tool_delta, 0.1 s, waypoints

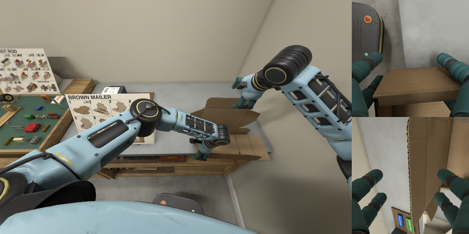R 265 334 373, 4 87 50, -7 50 -86, 70, tips 19 -43 131, 19 43 131, -19 43 131, -19 -43 131. L 118 624 256, -28 96 11, 9 -8 99, 69, tips 18 42 131, 19 -43 131, -19 -43 131, -19 38 132. Base. Camera 1432, 0 79 62, 100 0 0

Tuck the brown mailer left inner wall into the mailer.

R500500500500499500499t500501500i500500500m500500500r500500500 L499498503502502502499t500498500i500500500m500500500r500500499 B499501500
